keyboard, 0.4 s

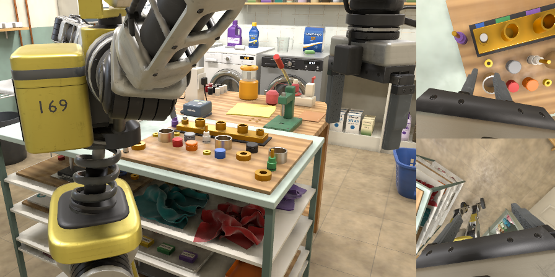R 213 168 511, 0 100 0, 33 0 -95, 110. L -140 384 1328, 17 98 13, 61 0 -80, 35. Base. Camera 482, 0 34 94, 100 0 0

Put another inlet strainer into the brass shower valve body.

L> a61 f2 s77 k4 j5
